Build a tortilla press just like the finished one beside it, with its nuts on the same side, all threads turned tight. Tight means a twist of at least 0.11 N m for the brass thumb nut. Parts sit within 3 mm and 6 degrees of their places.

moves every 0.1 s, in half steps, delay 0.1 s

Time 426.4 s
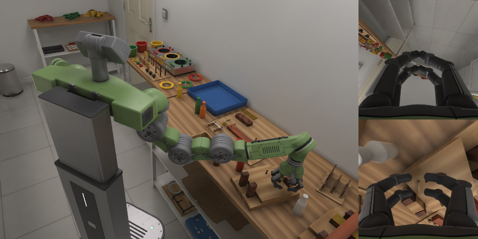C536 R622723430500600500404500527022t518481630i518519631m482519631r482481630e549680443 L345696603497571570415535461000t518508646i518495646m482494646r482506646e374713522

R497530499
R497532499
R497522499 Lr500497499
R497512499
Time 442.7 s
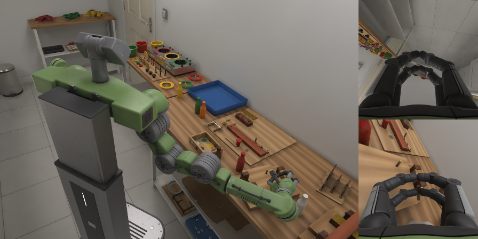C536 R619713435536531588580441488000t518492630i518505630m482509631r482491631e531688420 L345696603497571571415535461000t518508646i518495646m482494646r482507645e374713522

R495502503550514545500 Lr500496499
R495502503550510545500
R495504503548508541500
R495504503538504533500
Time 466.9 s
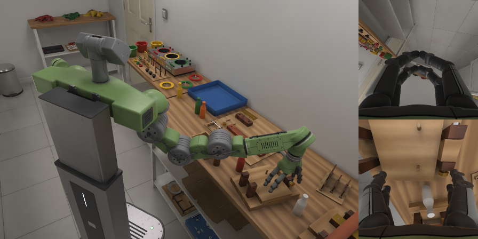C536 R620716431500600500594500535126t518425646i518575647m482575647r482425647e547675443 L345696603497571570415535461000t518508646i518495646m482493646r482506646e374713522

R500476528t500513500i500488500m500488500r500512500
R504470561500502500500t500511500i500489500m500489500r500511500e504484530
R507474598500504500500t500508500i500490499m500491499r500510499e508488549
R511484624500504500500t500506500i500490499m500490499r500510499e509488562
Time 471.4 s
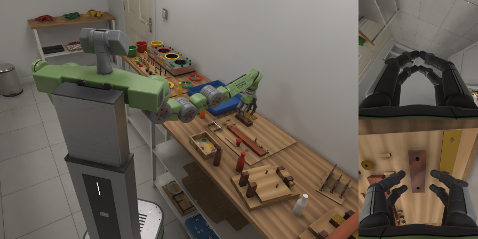C536 R610725573500600500586500551051t518466646i518533647m482534647r482466647e546672531 L312696597479571567427535441000t518508646i518495646m482493646r482506646e361713525

R496510498502500499500
R496522498
R496530498
R497528499
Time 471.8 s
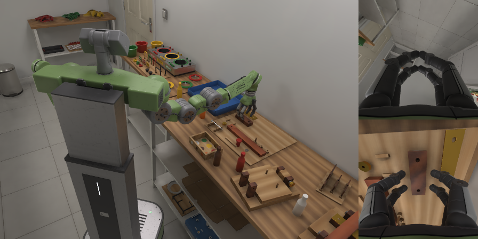C536 R610730573500600500586500551051t518466646i518533647m482534647r482466647e546676531 L312696597479571567427535441000t518508646i518495646m482493646r482506646e361713525

R497524499
R497516499
R498508497
hold
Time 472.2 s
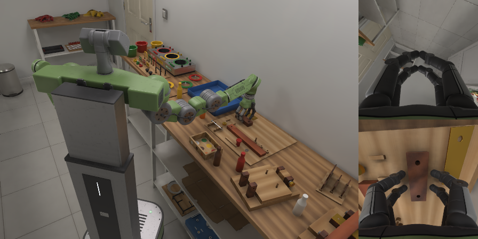C536 R610734573500600500586500551051t518466646i518533647m482534647r482466647e545678531 L312696597479571567427535441000t518508646i518495646m482493646r482506646e361713525

hold
R497496499t500503500i500497500m500497500r500503500
Rt500508500i500491500m500491500r500509500
Rt500503500i500498500m500498500r500502500
Rt500513497i500480495m500480495r500520495
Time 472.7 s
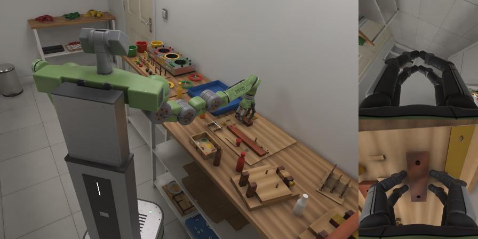C536 R610734573500600500586500551041t518472647i518528647m482529647r482471647e545678531 L312696597479571567427535441000t518508646i518495646m482493646r482506646e361713525

Rt500502500i500498500m500497500r500502500
Rt500501500i500498500m500498500r500502500
Rt500520493i500472489m500472489r500529489
R499498498501502502500t500537481i500450469m500450469r500550469
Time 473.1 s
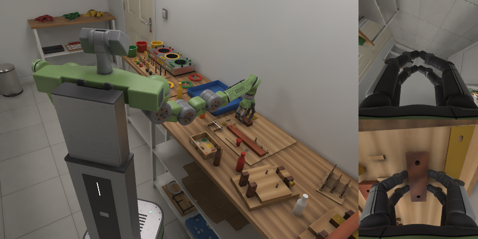C536 R610734573500600500586500551035t518474646i518525646m482525646r482474646e545678531 L312696597479571567427535441000t518508646i518495646m482493646r482506646e361713525

Rt500545472i500442454m500442454r500558454
R498496497500500500500r500557455
Ri500443455r500557456
Rr500556457
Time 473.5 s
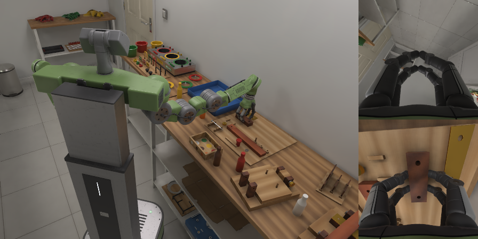C536 R610734573500600500586500551032t518476645i518525645m482525645r482476645e546678531 L312696597479571567427535441000t518508646i518495646m482493646r482506646e361713525

Rt500542474
R497498499
hold
R498494497
R499472491
R506450478
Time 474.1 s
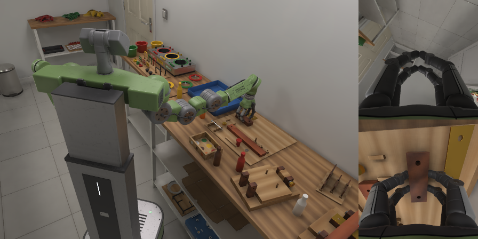C536 R610732573500600500586500551032t518476645i518525645m482525645r482476645e546677531 L312696597479571567427535441000t518508646i518495646m482493646r482506646e361713525

R523436445502504499500
R536436409500506500500
R543446384500506500500
R541458373500506500500
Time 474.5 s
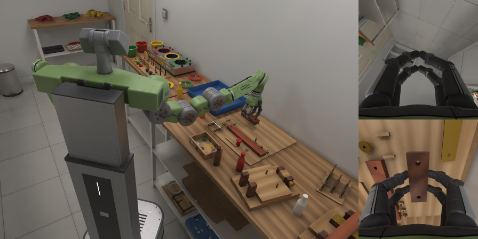C536 R617719556500600501588499548032t518476645i518525645m482525645r482476645e549671522 L312696597479571567427535441000t518508646i518495646m482493646r482506646e361713525

R537468366500506500500e519492435
R530472366498506501500e517496434
R522476366498506501500e514498433
R517478364500506500500e508498432
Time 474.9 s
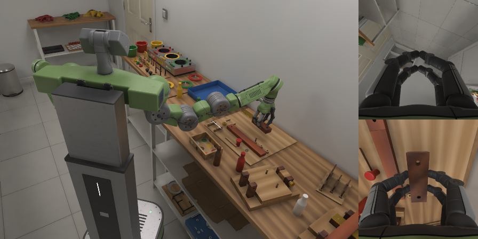C536 R625714527500600501590500544032t518476645i518525645m482525645r482476645e552670507 L312696596479571567427535441000t518508646i518495646m482493646r482506646e361713526

R510482361500508500500e506500431
R505486360498508501500
R497488362498506501500
R490488362500506500500
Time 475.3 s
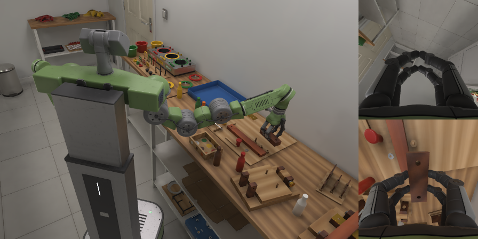C536 R627711498500600501592500539032t518476645i518525645m482525645r482476645e553669492 L312696596479571567427535441000t518508646i518495646m482493646r482506646e360713526

R483490361499506498500
R478494362497508499500
R470498364498508501500
R463502368500506500500
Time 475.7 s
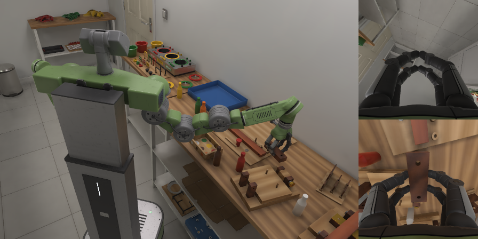C536 R622710468500600501594500534032t518476645i518525645m482525645r482476645e549670477 L312696596479571567427535441000t518508646i518495646m482493646r482506646e360713526

R462508381500506500500
R463512399498506501500
R471516431498504501500
R481518460
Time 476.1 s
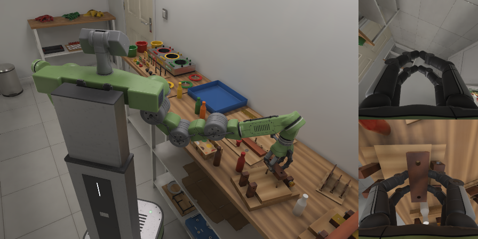C536 R615714446500600501595500531032t518476645i518525645m482525645r482476645e545673467 L311696596479571567427535441000t518508646i518495646m482493646r482506646e360713526

R490512483
hold
R498498501500502500500
hold
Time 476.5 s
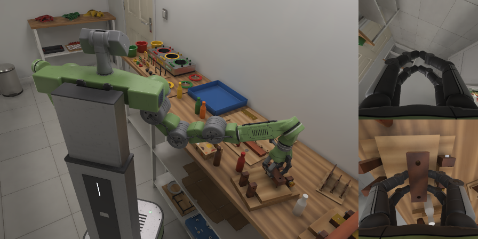C536 R614715445500600501595500530032t518476645i518525645m482525645r482476645e544675466 L312696596479571567427535441000t518508646i518495646m482493646r482506646e361713526

hold
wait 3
R499498503
hold
hold
